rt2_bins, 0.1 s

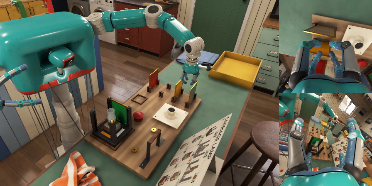R 416 -215 1273, -4 100 -7, 97 2 -26, 126, tips 0 -73 123, 72 0 123, 0 72 123, -72 0 123. L 540 504 1044, -4 15 -99, 92 -37 -9, 30, tips 0 22 123, 22 0 123, 0 -21 123, -22 0 123. Camera 1014 -299 1628, -59 54 -60, 67 74 2

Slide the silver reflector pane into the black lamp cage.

0 128 128 128 128 128 128 0 128 128 128 128 128 128 128 128 128 128 128 128 130 136 123 128 130 121 195 128 128 128 128 128 128 128 128 128 128 128 128
